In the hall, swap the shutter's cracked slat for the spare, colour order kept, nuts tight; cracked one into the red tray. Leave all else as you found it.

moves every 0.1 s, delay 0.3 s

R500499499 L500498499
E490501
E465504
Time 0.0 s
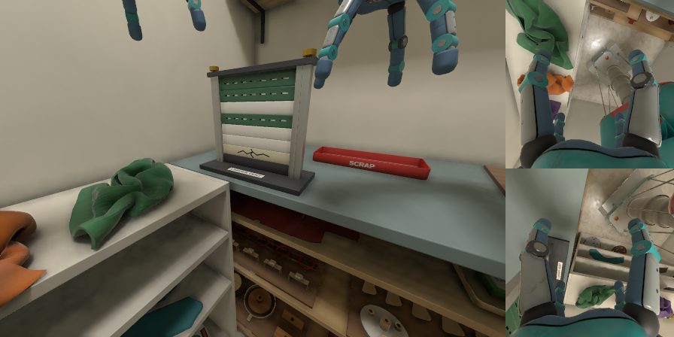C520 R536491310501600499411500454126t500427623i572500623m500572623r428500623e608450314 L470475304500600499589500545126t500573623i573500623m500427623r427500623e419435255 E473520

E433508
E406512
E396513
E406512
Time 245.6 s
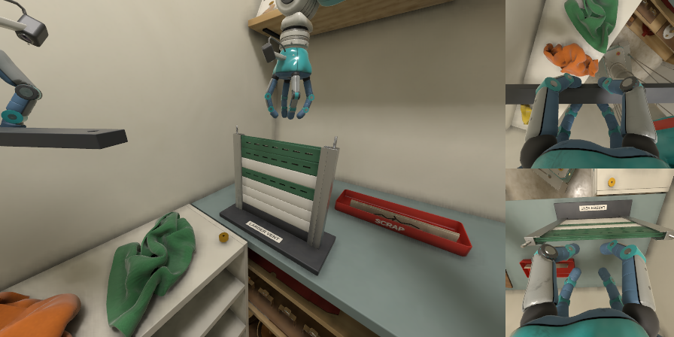C521 R522507355499600499495501600044t500471623i529500623m500529623r471500623e576446305 L434506290501600500579499561037t500525622i525500622m500475622r476500622e373460249 E488521

Lt499480490i478507488m491522489r530507483 B499491426
R501499499 L501498500t499480490i478507489m491522490r530507483 B499488427
Lt499480490i478507489m491522490r530507483 B498485430
Lt499480490i478507489m491522490r530507483 B498483434
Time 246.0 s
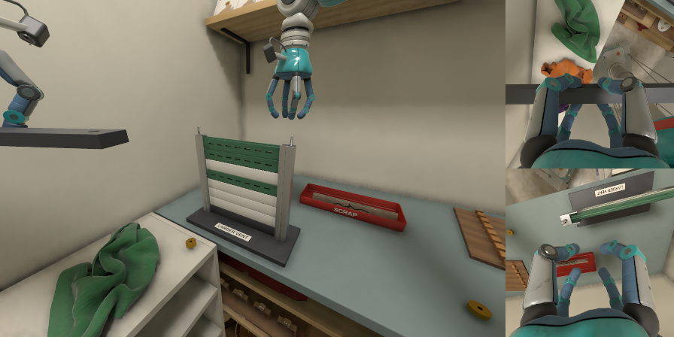C521 R522507355499600499495501600044t500471623i529500623m500529623r471500623e578446303 L434506290501600500579499561037t500525622i525500622m500475622r476500622e375460254 E488521

Lt499480490i478507489m491522490r530507483 B498480440
Lt499480490i478507489m491522490r530507483 B498477450
Lt499480490i478507489m491522490r530507483 B498475459
Lt499480490i478507489m491522490r530507483 B498473472
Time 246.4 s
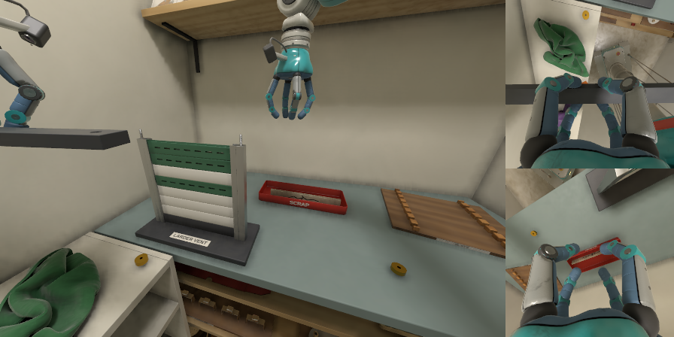C521 R523507355499600499495501600044t500471623i529500623m500529623r471500623e578446304 L434506290501600500579500561037t500525622i525500622m500475622r476500622e374460253 E488521

R499498500 Lt499480490i478507489m491522490r530507483 B497471485
L500498497t499480490i478507489m491522490r530507483
R499497497 L500497496t499480490i478507489m491522490r530507483
Lt499480490i478507489m491522490r530507483
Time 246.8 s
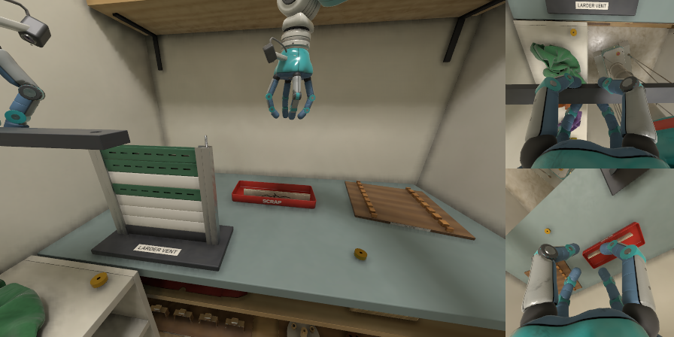C521 R523507355499600499495501600044t500471623i529500623m500529623r471500623e576446305 L434506290501600500579500561037t500525622i525500622m500475622r476500622e374460249 E488521

Lt499480490i478507489m491522490r530507483
Lt499480490i478507489m491522490r530507483
L500498498t499480490i478507489m491522490r530507483
Lt499480490i478507489m491522490r530507483
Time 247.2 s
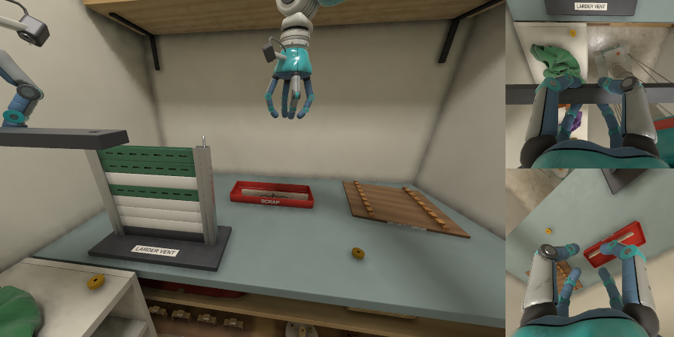C521 R522507355499600499495501600044t500471623i529500623m500529623r471500623e576446305 L434506290501600500579500561037t500525622i525500622m500475622r476500622e374460249 E488521

Lt499480490i478507489m491522490r530507483
Lt499480490i478507489m491522490r530507483
Lt499480490i478507489m491522490r530507483
R499498497500498500500 L501498501t499480490i478507489m491522490r530507483 B500500500
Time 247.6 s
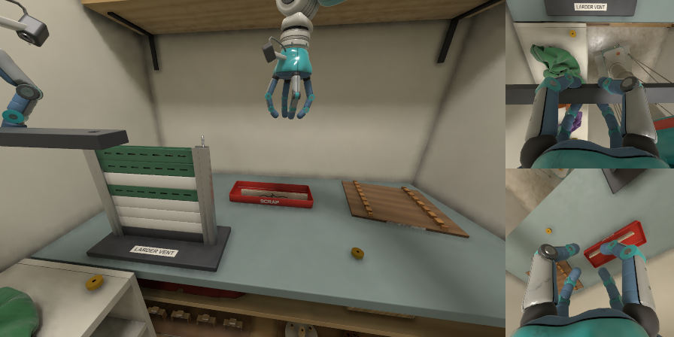C521 R522507355499600499495501600044t500471623i529500623m500529623r471500623e576446305 L434506290501600500579500561037t500525622i525500622m500475622r476500622e374460249 E488521

R496498492500492500500 L502498507t499480490i478507489m491522490r530507483
R493499489500486500500 L503499518t499480490i478507489m491522490r530507483
R494499484501484500500 L507499528t499480490i478507489m491522490r530507483
R494497481501482500500 L510498536501501501500t499480490i478507489m491522490r530507483
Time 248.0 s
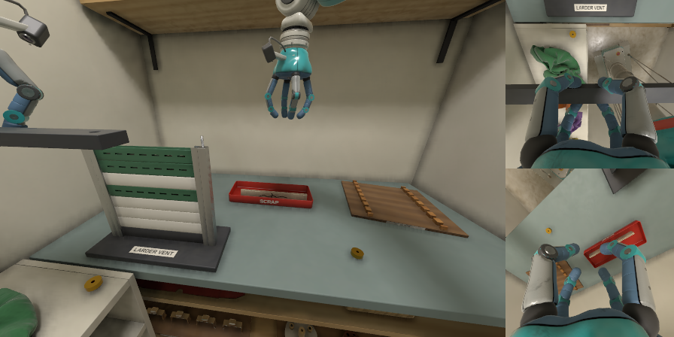C521 R522507355499600499493501600044t500471623i529500623m500529623r471500623e575446305 L434506290501600500579499561037t500525622i525500622m500475622r476500622e374460250 E488521

R491498483501482500500 L508499542t499480490i478507489m491522490r530507483
R489500486500482500500 L507500547t499480490i478507489m491522490r530507483
R489499485500482500500 L508500548t499480490i478507489m491522490r530507483
R491498483501482500500e498496499 L510499546t499480490i478507489m491522490r530507483
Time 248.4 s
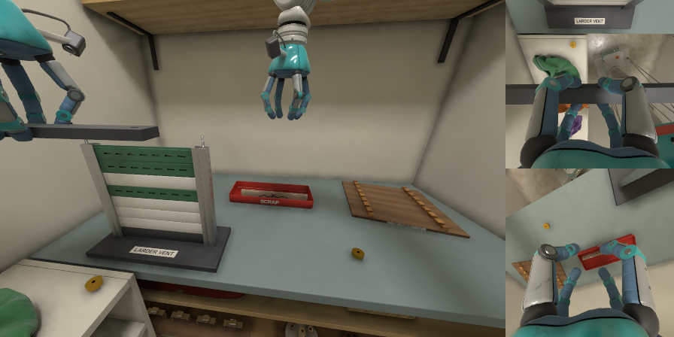C521 R518507348499600500467500594044t500471623i529500623m500529623r471500623e577445305 L437507305500600500580500560037t500525622i525500622m500475622r476500622e382462260 E488521

R492498483501482500500e498494498 L510498545501501500500t499480490i478507489m491522490r530507483
R491498483500482500500e498497499 L508499543t499480490i478507489m491522490r530507483
R491499484500481500500 L506502535t499480490i478507489m491522490r530507483
R491499485500482500500 L504504523501500501500t499480490i478507489m491522490r530507483
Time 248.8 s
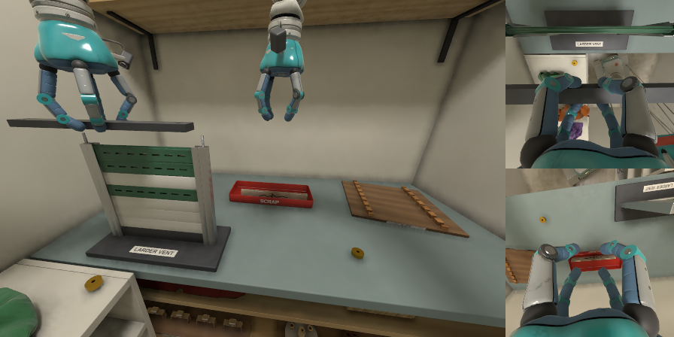C521 R515507342500600500445500584044t500471623i529500623m500529623r471500623e577444304 L441507323500600500580500560037t500525622i525500622m500475622r476500622e393463268 E488521

R492498484500483500500 L502506511t499480490i478507489m491522490r530507483
R493499486501486499500 L501507503t499480490i478507489m491522490r530507483
R496499492 L500504500500500500500t499480490i478507489m491522490r530507483
R499498497500498500500 L500500500t499480490i478507489m491522490r530507483
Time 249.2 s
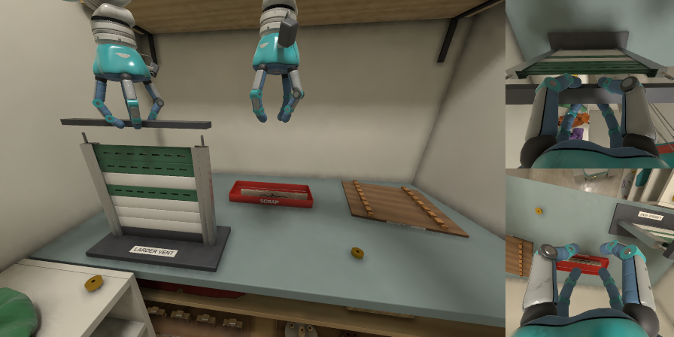C521 R511507336500600500424500565044t500471623i529500623m500529623r471500623e576443304 L443509338500600500580500560037t500525622i525500622m500475622r476500622e407464276 E488521

Lt499480490i478507489m491522490r530507483
Lt499480490i478507489m491522489r530507483
R500499499 Lt499479490i478507489m491522489r530507483
Lt499479490i478507489m491522490r530507483
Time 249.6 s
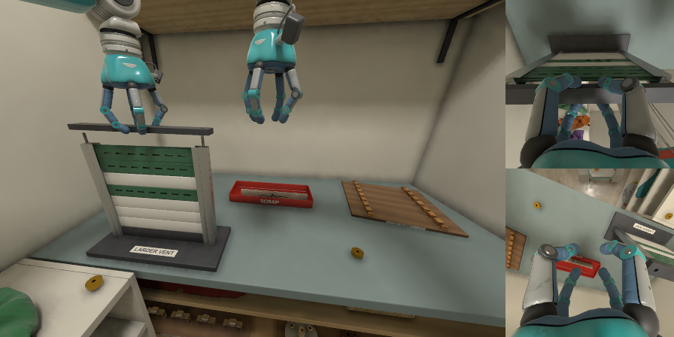C521 R509507333500600500416500555044t500471623i529500623m500529623r471500623e576443304 L443512340500600500580500560037t500525622i525500622m500475622r476500622e408465277 E488521

Lt499480490i478507490m491522490r530507483
L499500500500500499500t499480490i478507490m491522490r530507483
L499501500500499499500t499480490i478507490m491522490r530507483
R500498499 L499503499t499479490i478507489m491522490r530507483
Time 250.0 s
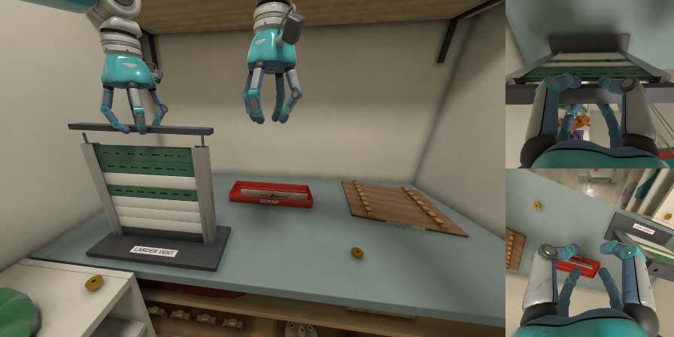C521 R509507333500600500416500555044t500471623i529500623m500529623r471500623e576444304 L444511340500600500580500560037t500525622i525500622m500475622r476500622e408465277 E488521

L500503499t499479490i478507489m491522490r530507483
L500504499t499479490i478507489m491522490r530507483
L501505499t499480490i478507489m491522490r530507483
L501506499t499480490i478507489m491522490r530507483
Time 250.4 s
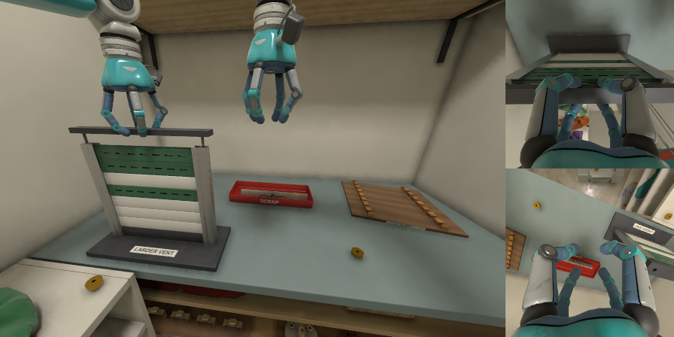C521 R509507333500600500416500555044t500471623i529500623m500529623r471500623e576444304 L443513340501600500580500560037t500525622i525500622m500475622r476500622e408466277 E488521

L501507499t499480490i478507489m491522489r530507483
L501507498t499479490i478507489m491522489r530507483
L501506498t499479490i478507489m491522490r530507483
Lt499479490i478507489m491522490r530507483
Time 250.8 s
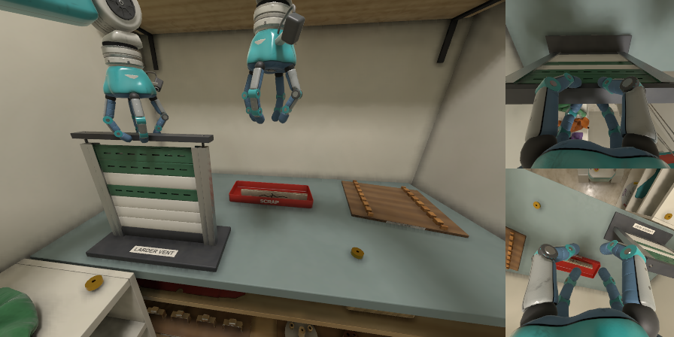C521 R509507333500600500416500555044t500471623i529500623m500529623r471500623e576444304 L443517340500600500580500560037t500525622i525500622m500475622r476500622e408468277 E488521

Lt499479490i478507489m491522490r530507483
Lt499480490i478507490m491522490r530507483
Lt499480490i478507490m491522490r530507483
R502499498 L501499499t499486494i485503494m496516494r521502490
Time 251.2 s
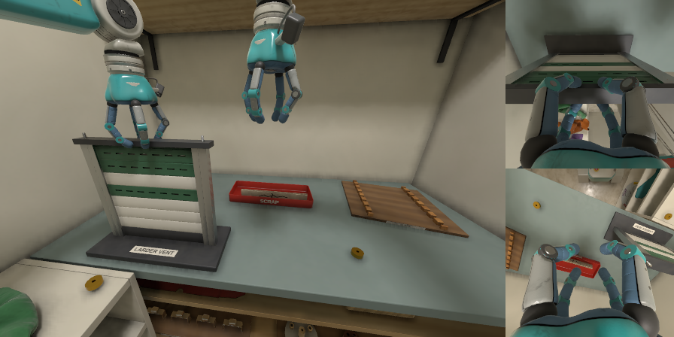C521 R509507333500600500416500555044t500471623i529500623m500529623r471500623e576444304 L443519340500600500580500560037t500525622i525500622m500475622r476500622e408469277 E488521

R507499498 L501499499500501500500t500497499i496501499m498504499r505501498
R513500498500499500500 Lt500501500i501500500m500499500r499500500
R519501497500497500500 L501499499500500500500t500502500i502500500m500498500r498500500
R525502497500496500500 Lt500503500i503500500m500497500r497500500
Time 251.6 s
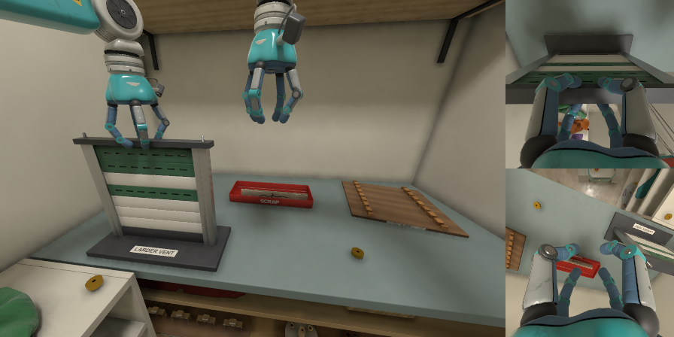C521 R509507333500600500416500555044t500471623i529500623m500529623r471500623e576444304 L443519340501600500580500560037t500525622i525500622m500475622r475500622e408469277 E488521

R532502496500496500500e529498494 L501498499t500505500i505500500m500495500r494500500
R537503496500495500500e533498491 Lt500510500i511500500m500490500r488500500
R538503495500495500500 Lt500509500m500490500
R538504495500495500500 L500496499i506500500m500494500r493500500
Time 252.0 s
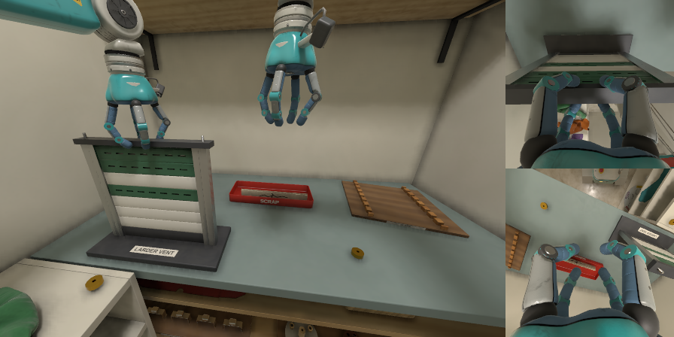C521 R521509332500600500414500550044t500471623i529500623m500529623r471500623e587444302 L443519340501600500580500560045t500529623i529500622m500471623r471500623e408469277 E488521

R538503495500495500500 L500487500t500502500r498500500
R538503495500495500500 L499479498500499500500t500496500i496500500m500504500r505500500
R538503496500495499500 L496473493500497500500t500491500i491500500r505500500
R537504496500495499500e527501484 L491473488500494500500t500496500i496500501r505500500
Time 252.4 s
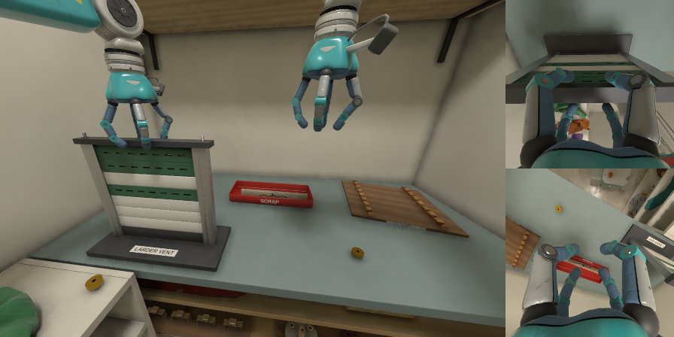C521 R535510330500600500410500544044t500471623i529500623m500529623r471500623e599444299 L443518340501600500580500560062t500538623i538500622m500463623r462500623e408469277 E488521

R536504495501495500500 L484482480500489500500t500496500i496500500m500504500r505500500
R534506495501495500500 L479492472500484500500t500497500i497500500m500504500r505500500
R530510496500495499500 L476497468500482500500m500504500
R524514497500495499500 L476498469500482500500t500499500i498500500m500501500
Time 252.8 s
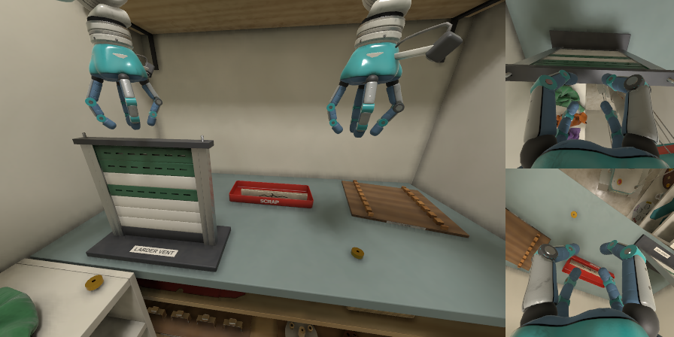C521 R552512329500600500407500537044t500471623i529500623m500529623r471500623e612445292 L441507337501600500576500565053t500532623i532500623m500466623r466500623e405464275 E488521

R518520498500492500500 L476499469500482500500t500493498i489500497m500511497r511500497
R514525498500490500500 L477500470500481500500t500501500i500500501m500501500r501500500
R508530499500489500500 L480505473499481500500t500492498i488500497m500512497r512500496
R503533500500489500500e499512506 L483511477499482500500t500503502i504500502m500497502r496500502
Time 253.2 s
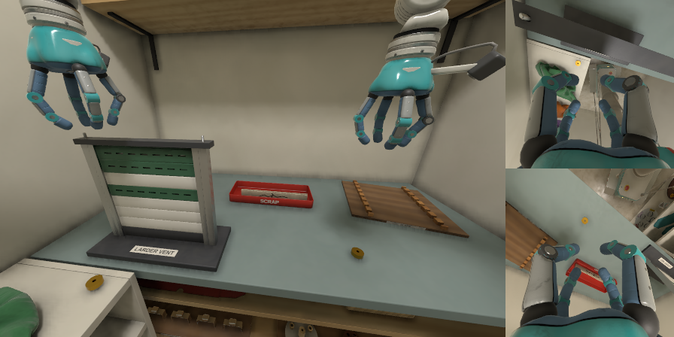C521 R564518328500600500404500529044t500471623i529500623m500529623r471500623e622448286 L430507324500600500556499583046t500529623i529500623m500470623r471500623e390463266 E488521

R501536500500488500500e496511508 L486521482500484500500t500502501r496500501
R501537500501488500500 L490530487500485500500r493500502
R500537499501489500500 L494541492500485500500
R500536499500489500500 L498548497500486500500
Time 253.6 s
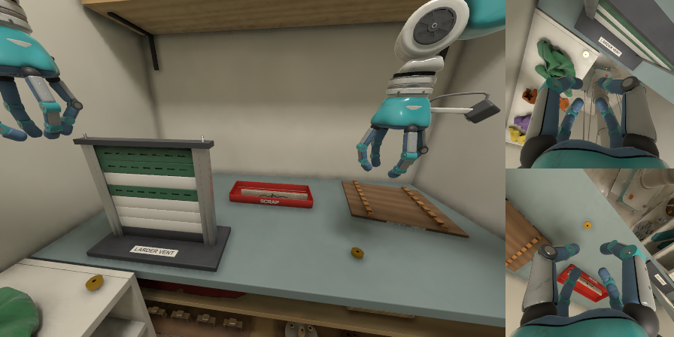C521 R567534328500600500400500510044t500471623i529500623m500529623r471500623e623454287 L421512312500600500528500596039t500527623i525500623m500474622r475500622e377464254 E488521

R500536500500489499500 L500552499500486500500
R500536501501489499500 L500552499500485500500
R500536500501489500500 L500553499500485500500e504524504
R501536499500489500500 L500552499500485500500
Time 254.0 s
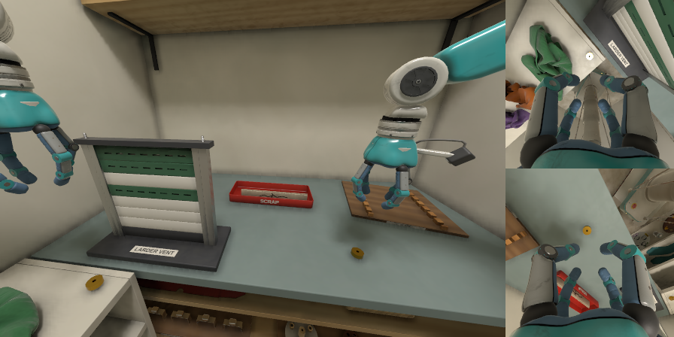C521 R567549328500600500400500495044t500471623i529500623m500529623r471500623e621460290 L419530311500600500509500600044t500529623i528500623m500472623r472500623e375471253 E488521

R501536499500489500500 L500552499500485500500
R500535500500489500500e491518508 L500552499501486500500
R500530500500490500500 L500550499501486500500
R500523500501492500500 L500543498500487500500
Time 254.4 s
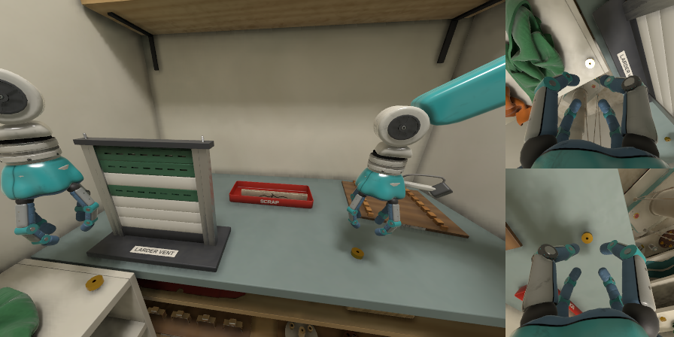C521 R567566327500600500403500477044t500471623i529500623m500529623r471500623e618469294 L419554311500600499485501599044t500529623i528500623m500472623r472500623e376482254 E488521

R501517499501495500500 L500532498500491500500
R501511498500497500500 L500520499501494500500
R501504499 L500508500
R500500499
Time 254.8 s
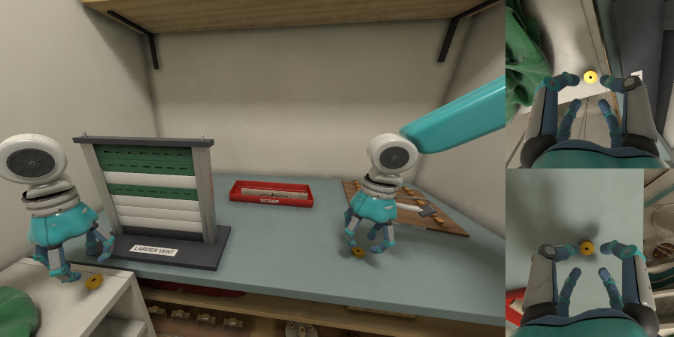C521 R567578328500600500407500464044t500471623i529500623m500529623r471500623e615476297 L419574310500600499466501594044t500529623i528500623m500472623r472500623e379494255 E488521

L501498499
hold
hold
R501503502 L500504500
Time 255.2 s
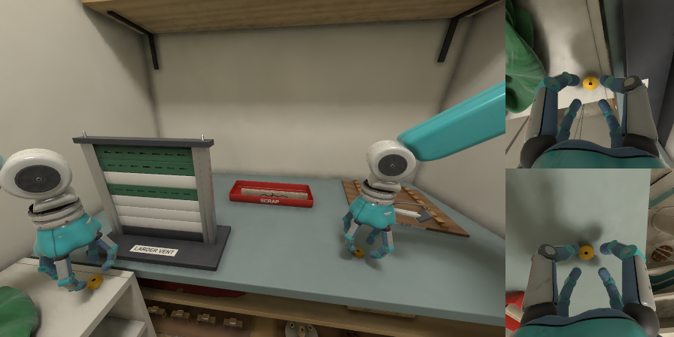C521 R567580327500600500407500463044t500471623i529500623m500529623r471500623e614478298 L419578311500600500462500593044t500529623i528500623m500472623r472500623e380498255 E488521

R501508504 L500509500
R501511503 L501512500
R501511502t500504500i496500500m500495500r505500500 L500512500t500496500i495500500m500505500r504500500
R501511501t500505500r506500500 L500511499i494500500
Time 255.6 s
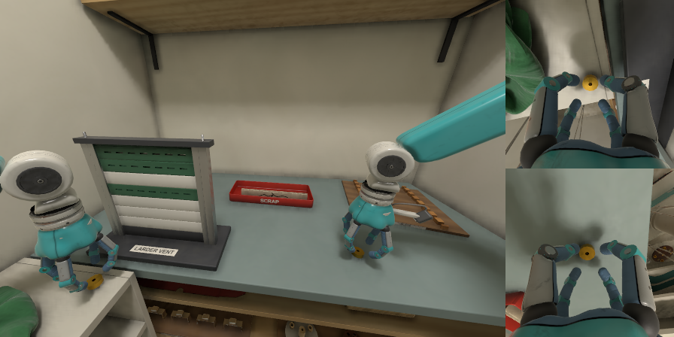C521 R567582328500600500407500463044t500471623i529500623m500529623r471500623e614479298 L419580311500600500462500593044t500529623i528500623m500472623r472500623e381498255 E488521

R500509500i495500500m500495500 L500509499t500496500m500506500r505500500
R500504500t500505500i495500500m500494500r506500500 L500504499t500496500i494500500m500506500r505500500
Rt500505500i495500500m500495500r506500500 L500500499t500496500i494500500m500506500r505500500
Ri495500500m500494500r506500500 Lt500496500i494500500m500506500r505500500
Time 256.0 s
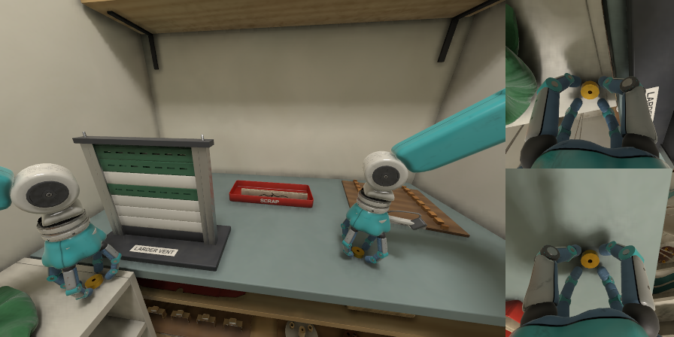C521 R567587329500600500407500463037t500475623i526500623m500525623r475500624e612483299 L419585311500600500462500593037t500525623i525500624m500475623r474500623e382501255 E488521

Rt500505500i495500500m500494500r506500500 Lt500496500i494500499m500506499r505500500
Rt500505500i495500500m500494500r506500500 L500499500t500496500i494500499m500506499r505500500
Rt500503500i499500500m500499499r506500499 Lt500499500i498500499m500502499r501500500
Rt500504498i493500497m500492496r508500496 Lt500495498i491500496m500508496r508500496
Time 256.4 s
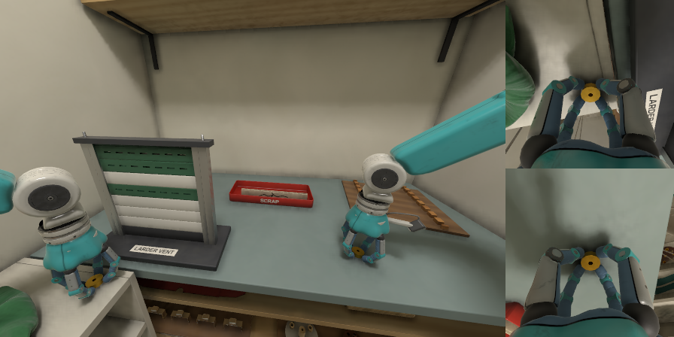C521 R567588329500600500407500463026t500480623i521500623m500520623r481500624e611484299 L419586311500600500462500593026t500521623i519500624m500481624r479500623e383502255 E488521

Rt500509495i485500493m500484492r515500492 Lt500490495i484500492m500515492r515500492
Rt500513492i479500488m500478488r520500487 Lt500486493i479500489m500520489r520500489
Rt500513493i480500489m500480489r519500489 Li480500489m500519490
Lt500488494r518500491
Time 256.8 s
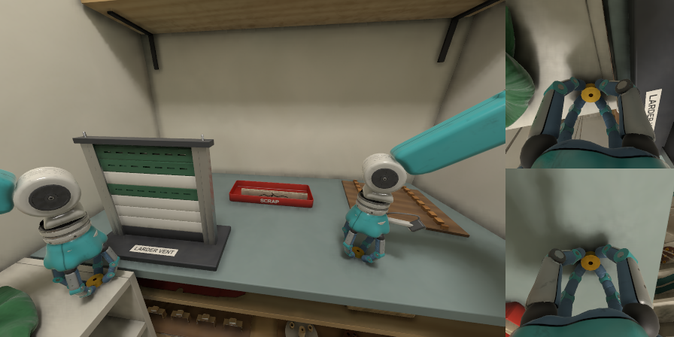C521 R567588329500600500407500463022t500482623i519500623m500518623r484500624e612484299 L419586311500600500462500593022t500519623i517500623m500484623r481500623e383502255 E488521

Rt500512494i481500490
hold
R500497499500499500500 L500497499
R500490499500495500500 L500492499500497500500
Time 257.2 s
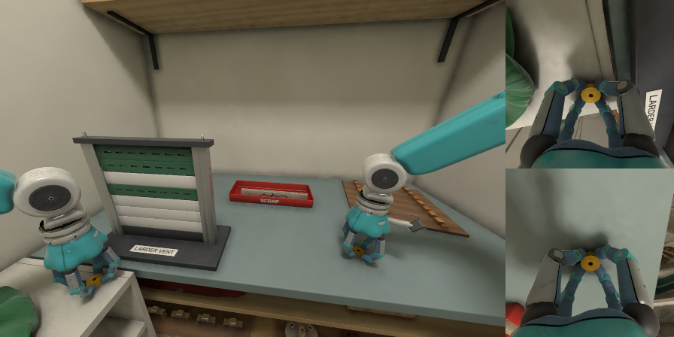C521 R567588329500600500407500463021t500483622i519500623m500517623r484500623e611484299 L419586311500600500462500593021t500519622i516500623m500484622r482500622e383502255 E488521

R500481499500491500500 L500485499500492500500
R500472499500487500500 L500478499500488500500
R500466499501484500500e508476496 L501473500500486500500
R500464499500482500500e507476496 L501472499500485500500
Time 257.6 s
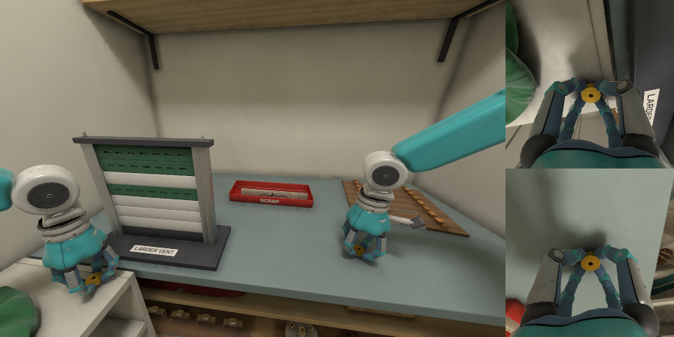C521 R567584329500600500410500456021t500483622i519500623m500517623r484500623e613481298 L419584311500600500457500590021t500519622i516500623m500484622r482500622e382501255 E488521

R500464499500482500500e507477495 L500471499500485500500e496492499
R500464499500482500500 L500472500500485500500e494485499
R500464498500482500500 L500472499500485500500
R500464498500482500500 L501471500500485500500
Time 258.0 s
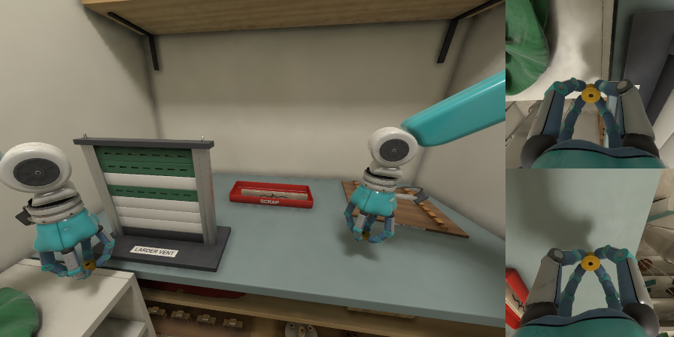C521 R567572329500600500422500437021t500483622i519500623m500517623r484500623e615475297 L420575311500600500441500581021t500519622i516500623m500484622r482500622e380497255 E488521

R501464499500482500500 L500472499500485500500
R500464499500482500500 L500472499500485500500
R500463499500482500500 L500472499500485500500
R500464499500482500500 L501471500500485500500
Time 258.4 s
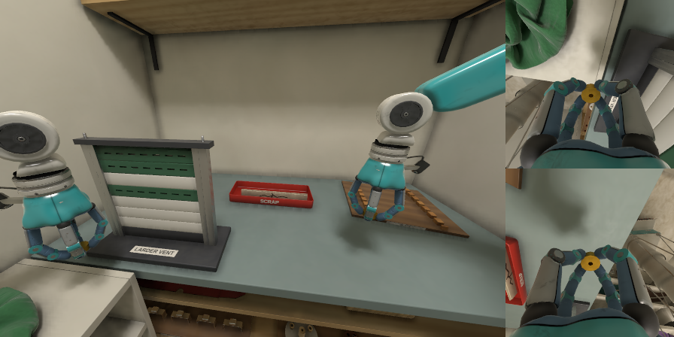C521 R567555329500600500445500416021t500483622i519500623m500517623r484500623e620464293 L419561311500600500422500563021t500519622i516500623m500484622r482500622e377490254 E488521

R500464499500482500500 L501471499500485500500
R500464498500482500500e503484492 L500472499500485500500
R500464498500482500500e503484492 L500472499500485500500
R500465499500483500500e503488493 L500472500500485500500
